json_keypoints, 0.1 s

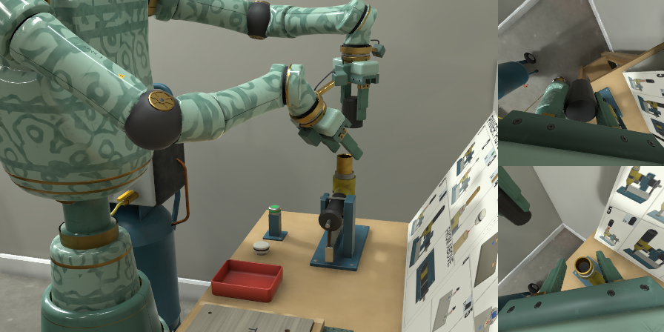R 540 124 993, 44 54 -71, 78 -63 1, 56. L 532 307 1027, -1 0 -100, 71 -70 -1, 46. Base. Camera 701 -1023 1337, -29 91 -31, 96 29 -3
{"right": {"points": [487.0, 59.3, 1078.2, 510.2, 148.4, 992.3, 569.8, 100.4, 992.7]}, "left": {"points": [533.6, 307.0, 1147.1, 555.9, 283.9, 1026.8, 508.8, 330.2, 1027.3]}, "base": [0.0, 0.0, 0.000]}

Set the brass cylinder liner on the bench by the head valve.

{"right": {"points": [486.0, 58.6, 1059.1, 510.1, 147.8, 973.6, 569.5, 99.7, 974.2]}, "left": {"points": [533.4, 306.4, 1147.5, 552.1, 286.8, 1027.3, 512.1, 326.2, 1027.7]}, "base": [-0.2, -0.1, 0.000]}
